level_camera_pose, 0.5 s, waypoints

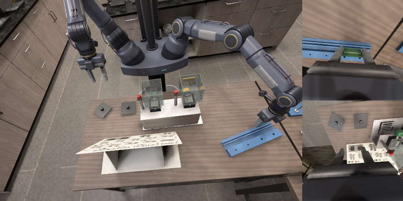R -324 518 499, 1 97 -25, 100 0 6, 53. L 478 757 330, 0 100 -1, 94 0 34, 59. Base. Camera 832, -11 83 55, 99 13 0
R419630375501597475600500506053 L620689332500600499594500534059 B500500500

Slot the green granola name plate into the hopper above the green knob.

R430669376501600492600500506050 L593671357492600496594509532049
